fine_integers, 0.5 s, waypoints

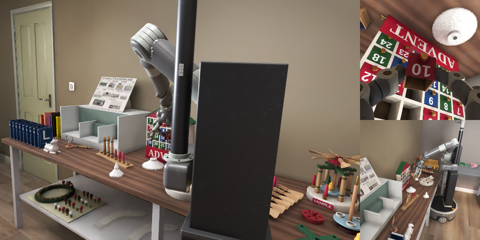R 532 392 225, 48 6 -88, -30 95 -10, 37, tips 0 -31 175, 30 95 176, 0 29 178, -30 95 176. Base. Camera -684 -17 517, 95 27 -16, 28 -96 5
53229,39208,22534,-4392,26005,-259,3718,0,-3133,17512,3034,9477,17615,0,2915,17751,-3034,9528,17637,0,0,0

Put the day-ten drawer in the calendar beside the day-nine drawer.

55966,43162,22241,235,26228,-1458,2295,0,-234,16410,3034,9484,17609,0,-1600,15559,-3034,9498,17651,-2,1,2
